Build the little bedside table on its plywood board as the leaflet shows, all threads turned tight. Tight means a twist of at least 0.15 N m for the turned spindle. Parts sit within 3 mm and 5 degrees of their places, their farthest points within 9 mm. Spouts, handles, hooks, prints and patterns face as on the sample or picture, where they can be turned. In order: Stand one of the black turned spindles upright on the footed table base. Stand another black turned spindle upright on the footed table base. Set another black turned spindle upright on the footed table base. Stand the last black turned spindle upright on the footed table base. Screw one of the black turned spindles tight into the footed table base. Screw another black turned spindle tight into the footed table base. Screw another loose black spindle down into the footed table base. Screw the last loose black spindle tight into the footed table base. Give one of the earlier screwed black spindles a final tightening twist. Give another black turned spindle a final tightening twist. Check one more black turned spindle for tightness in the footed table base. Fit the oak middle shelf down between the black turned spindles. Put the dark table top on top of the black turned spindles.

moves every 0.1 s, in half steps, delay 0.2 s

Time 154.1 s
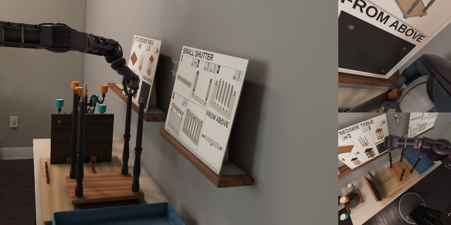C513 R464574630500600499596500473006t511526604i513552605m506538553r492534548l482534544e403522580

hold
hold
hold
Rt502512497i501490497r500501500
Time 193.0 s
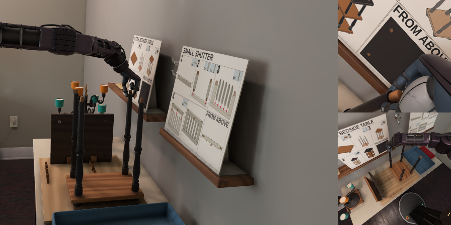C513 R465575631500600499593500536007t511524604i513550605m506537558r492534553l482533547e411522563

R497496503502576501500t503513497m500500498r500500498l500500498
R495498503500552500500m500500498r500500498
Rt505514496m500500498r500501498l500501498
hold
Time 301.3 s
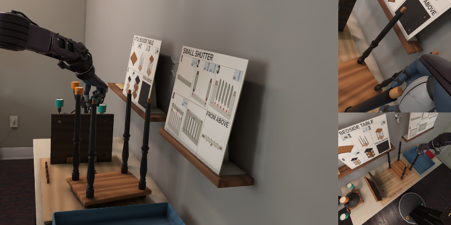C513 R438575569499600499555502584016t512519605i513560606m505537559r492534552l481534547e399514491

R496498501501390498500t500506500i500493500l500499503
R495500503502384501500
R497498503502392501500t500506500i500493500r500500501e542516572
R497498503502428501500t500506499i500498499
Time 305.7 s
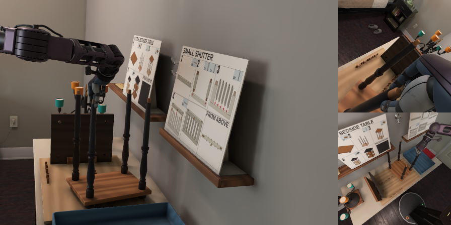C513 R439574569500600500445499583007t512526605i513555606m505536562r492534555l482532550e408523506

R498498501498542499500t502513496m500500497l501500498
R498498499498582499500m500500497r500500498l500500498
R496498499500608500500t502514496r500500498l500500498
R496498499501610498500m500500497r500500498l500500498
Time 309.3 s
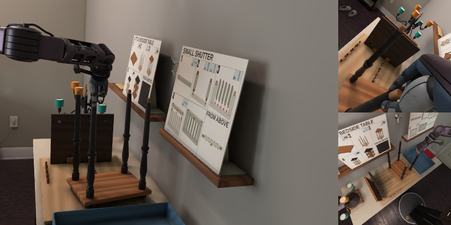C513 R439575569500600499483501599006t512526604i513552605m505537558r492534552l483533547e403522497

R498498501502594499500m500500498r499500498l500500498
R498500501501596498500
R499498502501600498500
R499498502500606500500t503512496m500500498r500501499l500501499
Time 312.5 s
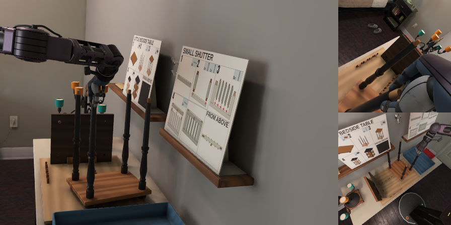C513 R439575569500600500445500584007t513526604i513553605m506537562r492533555l482533550e408523505

R498498499500602500500t501513496r500500498l501500498
R498498501501608498500i502488496m500500497r500500498l500500498e462476444
R498498501502604499500r500500498l500500498
R499498502502598501500
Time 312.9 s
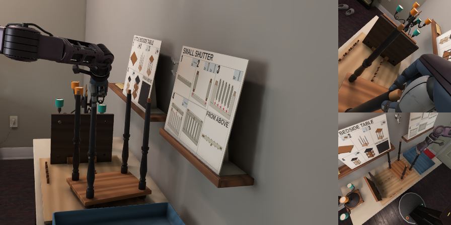C513 R439575569500600499486501599006t512526604i513552605m506537558r492533552l483533547e403522497

R498498501502596501500t503511497m500500498r500500498l500500498
R498498501500594500500
R499498502500598500500
R499498502500602500500i502487496m500500498r500501499l500501499
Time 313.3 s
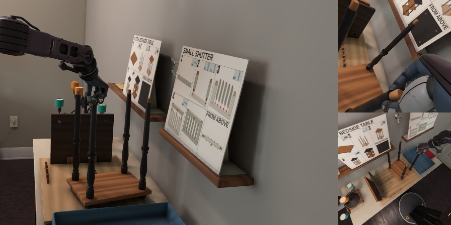C513 R438575569499600500550501587006t512526604i513552605m506537556r492533550l482533545e399518491

R498498501501588498500t501506498i501493498m500500499
R498498501501552498500t500501500i500499500m500500501r500500501l500500501
R498498501501500498500t500498500i500502500r500499501l500499501
R496498501498446499500t500496500i500504500m500500501
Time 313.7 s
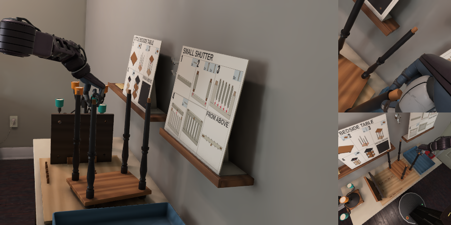C513 R439575570499600500592501540006t513526604i513553605m506537554r492534549l482533544e402519495

R496500499498412499500i500504500
R498498499500400500500
R499498502502404501500
R499498504502404501500t500499500m500500501r500500501l500500501
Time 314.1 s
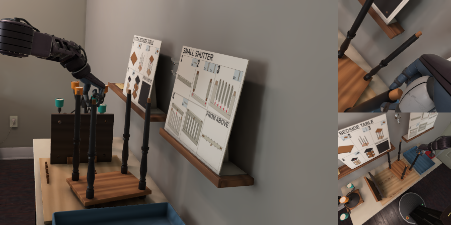C513 R438575569500600499580501560011t512523604i513557605m506537555r492533550l482532545e400519492

R499498502501406498500t500498500i500501500m500500504r500500502l500500502
R499498502500400500500m500500505r499501504
R498498501500396500500t500503501i499497500m499500506r499501505l500500505e530518542
R497498503502392501500i499495500
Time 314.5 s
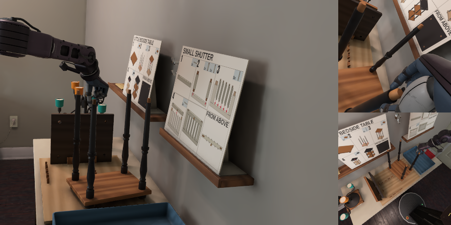C513 R439575569500600499528501596013t512521604i513558605m506537557r492533550l482532546e399519492

R497498503502392501500t501504500i500495500e537510567
R495498505502422501500t500506500i500494500
Rt500506500i500499500
Rt500502499i500497499
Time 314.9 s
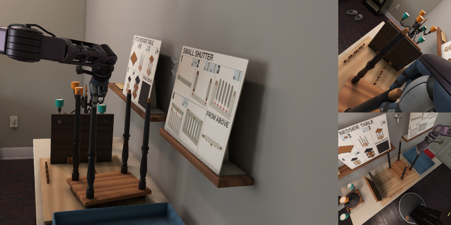C513 R439575569500600500459500591010t512524605i512555606m505537562r491534555l482532550e406522502

R496498499t500507497i501493497m500500499r500500499l501501499
Rt501511496i502487496m500500497r500500497l501500498
R498500501498506499500t501513496i502486496
R498498501498536499500i502487496m500500497l501500498
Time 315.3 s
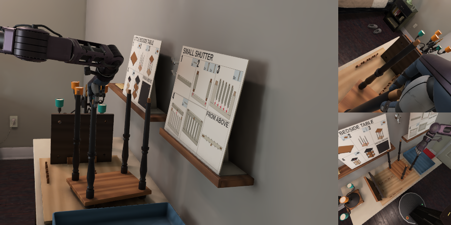C513 R439575569500600500445500584007t512525605i513553605m505537562r491534555l482533550e408522505

R498498501500574500500m500500497r500500498l501500498
R496498499501600498500t502513496r500500498
R496498499501606498500m500500497r500500498l500500498
R498498501500602500500e469472456
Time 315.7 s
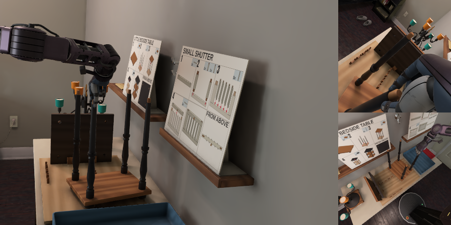C513 R439575569500600499465501594006t512526604i513552605m505537559r491534552l483533548e405522501

R497498503502596501500m500500498r500500498l500500498
R498498501500594500500t503512496m500500498r500500498
R496500501500594500500
R498498501500596500500m500500498r500501498l500501499
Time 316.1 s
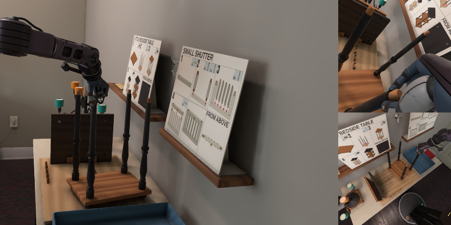C513 R439575569500600499532501595006t512526604i513552605m505537556r492534550l482533546e399518492

R498498501501602498500
R499498502501598498500
R498498501501566498500
R498498501m500500499r500501499l500501499
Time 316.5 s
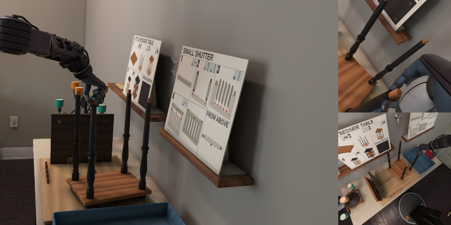C513 R439575569499600500582501557006t512527604i513553605m505537554r492534548l482534544e400517493

hold
hold
R498498501t502509498i502491497
R498498501498492499500t500503499i500497499
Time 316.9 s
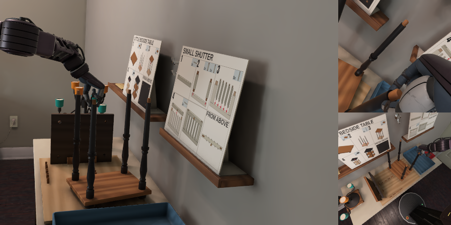C513 R439575569500600501595500531006t512526604i513552605m505537553r492535547l482534543e402518496

R498500501498456499500t500499500i500501500
R498500499499420502500t500497500i500504500
R496500499500402500500t500495500i500506500m500500501r500500501l500499501
R498498499502402501500t500494500i500506500m500500503l501498502
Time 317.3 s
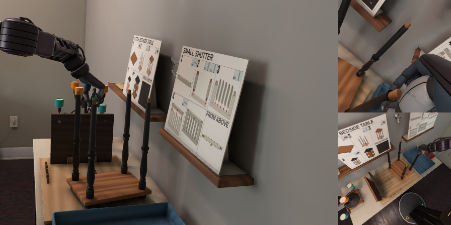C513 R439575570500600500591500541008t513525604i513553605m505537553r492535547l482535543e402518495

R499498502502406499500t500497500i500503500m500500505r500499505l501499505
R501498504501410498500m500500505r500499504
R499498504501406498500m500500505l500500503
R498498501500398500500m500500502r500500502e528518535
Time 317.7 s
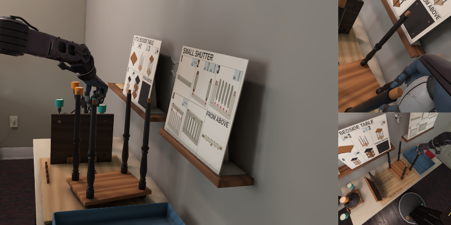C513 R439575569499600500549501587016t513520604i513560605m505537555r492535549l482533545e399518491

R496498501500392500500t500505500i500495500m500499504r500499504l500500502
R495498503500390500500t500504500
R496500505502406501500t500504500i500495500r500500502e536508564
R497500503502444501500t500504500i500495500
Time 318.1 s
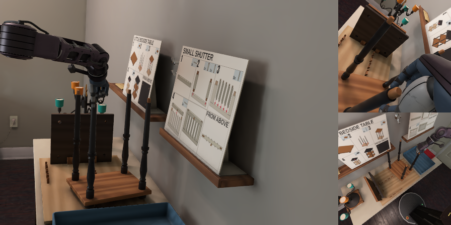C513 R439575569500600499485501599015t513521604i513559605m505537560r492534553l482533548e403521497

Ri500495500
Rt500499500
R496498499498502499500t500503499i500495498
Rt501509497i502490496m500500498r500500498l500500498
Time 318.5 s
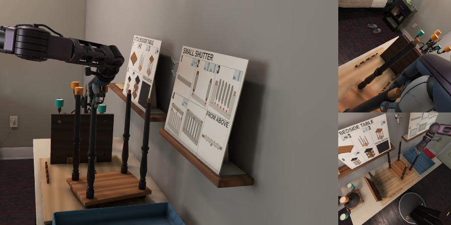C513 R439575569500600501445499584008t513525605i513554606m505536562r492534555l482533550e408522506

R498498501498518499500m500500497
R498498501501556498500t500504499i501494498r500500497l501500498
R496498499501590498500m500500497l501500498
R496498499500608500500t500505499i500493498m500500497r500500498
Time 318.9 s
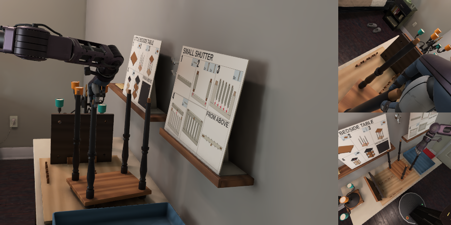C513 R439575569500600500448500585006t513525604i513553605m505536561r492534554l482533548e408522505

R498498501500608500500t502507499i501491498r500500498l500500498e463472446
R499498504502600499500t502508498i501490497m500500497r500500498l500500498
R498498501502594499500t503509497i502488496r500500498
R498500501500592500500t502510497i502487496m500500497r500500498l500500498e490504485
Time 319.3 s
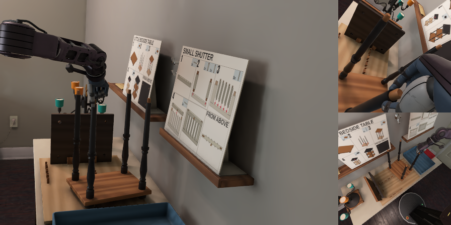C513 R439575569500600499510501599006t512526604i513553605m505536557r492534551l483533546e401519494

R498498501500596500500t502511497r500501498l500501498e499524496
R499498502502578499500t501505499i500493498m500500499r500500499l500500499
R499498502502542499500t500499500i499500500m500500501r500500501l500500501
R498498501500494500500t500498500i500502500
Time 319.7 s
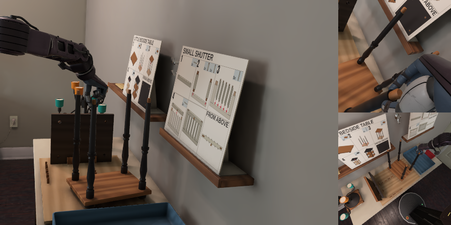C513 R439575569499600499567501574006t512526604i513553605m505536554r492534549l482534544e399518491

R496500501498446501500t500496500i500505500
R498500499498416499500m500500501
R500498500501404498500
R499496502502404499500m500500502r500500501l500500501
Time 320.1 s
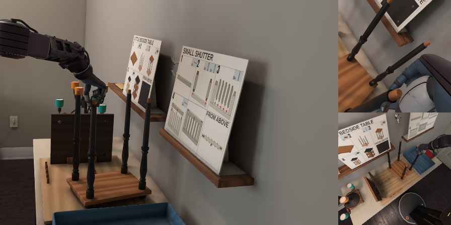C513 R439575569499600499570501572009t512524604i513555605m505536555r492534550l482534545e399520491

R499498504502398501500t500498500i500501500m500500504r500500502
R497500503500392500500t501505500i500495500m500500506r499500505l500499505
R497498503500388500500t501504500i500495500e539514561
R497498503502390501500i500495500
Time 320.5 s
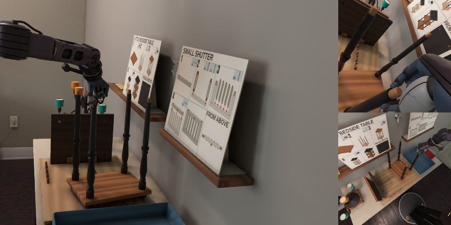C513 R439575569500600499512501599013t512521604i513558605m505536557r492534551l482534546e400521493

R497498503502424501500t500503501i500500499
hold
Rt500502499i500495499
Rt500506497i501490498m500500499r500500499l501500499
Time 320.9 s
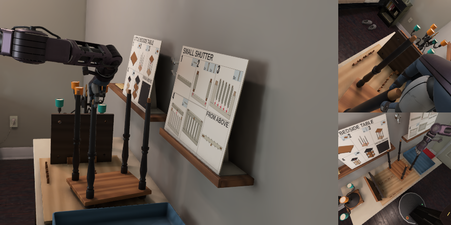C513 R439575569500600500448499585008t513525604i513555605m505536562r491534555l482533550e407524505

Rt501508497i502489498m500500497r500500497l501500498
R498498501498506499500i502489497
R498498501498540499500t502509497m500500497l501500498
R496498499500578500500m500500497r500500498l501500498
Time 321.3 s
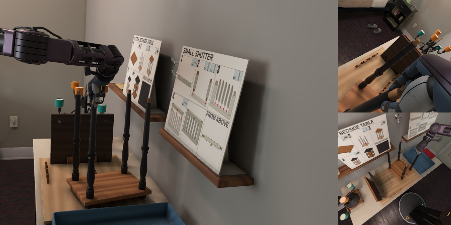C513 R439575569500600500445500584006t512526604i513553605m506536561r491534554l482533549e408524505

R496498499501604498500t502511497i501489497r500500498e461480431
R496498499501610498500t502512497i502488496m500500497r500500498l500500498
R498498501501606498500i502487496r500500498l500500498
R497498503502598499500i502486495m500500497r500500498
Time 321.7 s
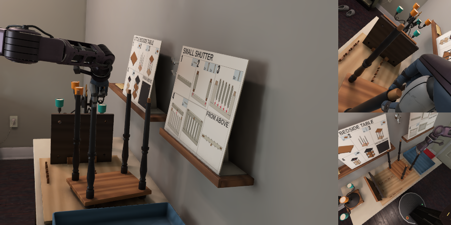C513 R439575569500600499485501599006t512526604i513553605m506536557r491534551l483533547e403522497

R497500503502596501500r500501498l500501498
R497498503500596500500
R498498501501586498500m500501499e505512505
R498498501501554498500
